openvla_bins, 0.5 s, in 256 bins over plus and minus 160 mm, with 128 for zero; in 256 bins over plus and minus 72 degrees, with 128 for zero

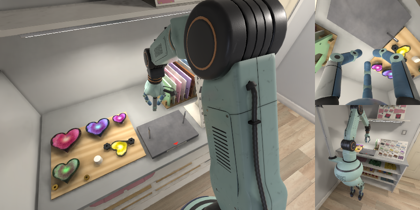R -15 -2 720, -4 68 74, -84 37 -38, 30, tips 0 -23 147, 20 11 147, -20 11 147. Base. Head -27 46. Camera 1562, 0 -69 -72

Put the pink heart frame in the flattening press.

152 70 158 127 171 185 54 128 128 128 128 128 128 128 128 128 128 128 128 128 128
